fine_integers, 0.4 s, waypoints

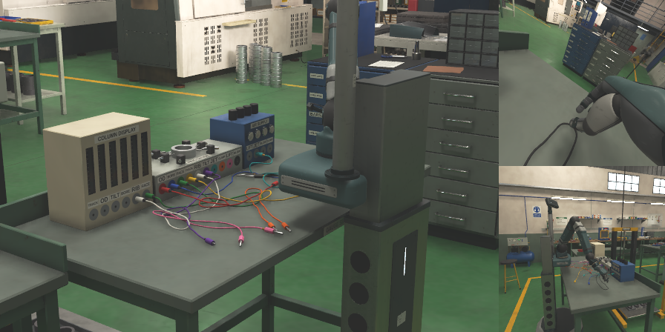R 401 -425 73, 33 0 -95, 26 -96 9, 6, tips 15 32 124, 16 62 126, 6 43 75. Base. Camera -1111 1775 767, 62 -73 -28, -76 -65 0
40147,-42540,7281,30198,4295,5052,562,1505,3191,12443,1572,6163,12575,645,4344,7457,0,0,0

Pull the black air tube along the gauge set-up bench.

39943,-44095,1788,30064,3846,5247,576,1491,3162,12450,1558,6202,12581,643,4337,7460,2,0,-1
